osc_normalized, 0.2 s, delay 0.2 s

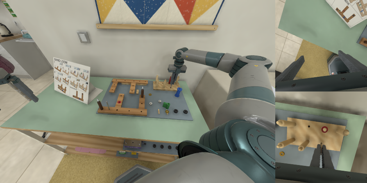R 553 -616 86, 0 0 -100, -54 -84 0, 7. L 632 335 252, 0 0 -100, 0 -100 0, 128. Base. Head -28 43. Camera 126 -40 592, 64 -34 -69, -47 -88 0

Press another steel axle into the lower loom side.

[-0.031, 0.280, 0.032, 0.000, 0.000, 0.000, 1.00, 0.000, 0.000, 0.000, 0.000, 0.000, 0.000, -1.00, 0.000, 0.000, 0.000, 0.000, 0.000]
